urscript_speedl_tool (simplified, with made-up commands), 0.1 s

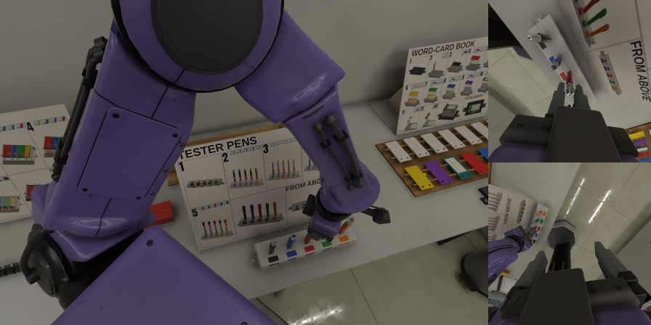R 346 254 83, 0 100 0, 81 0 -59, 94. L 168 538 197, 0 100 0, 44 0 90, 21. Base. Head 36 54. Camera 670, 0 81 59, 100 0 0

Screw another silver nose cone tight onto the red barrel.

right: speedl(in_tool([0.000, 0.000, 0.000, 0.00, 0.00, 0.00]), a=5)
right: rq_move(0)
left: speedl(in_tool([0.000, 0.000, 0.000, 0.00, 0.00, 0.00]), a=5)
left: rq_move(199)
set_base([0.000, 0.000, 0.00])
set_head([0.00, 0.00])
